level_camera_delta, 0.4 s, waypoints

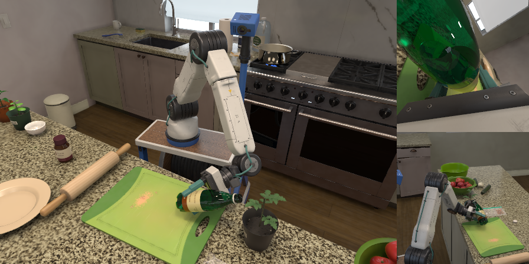R -21 644 618, -82 27 -50, -40 -90 18, 60. Camera 716, 0 53 85, 100 0 0

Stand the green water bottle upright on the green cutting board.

R446496495479506453497
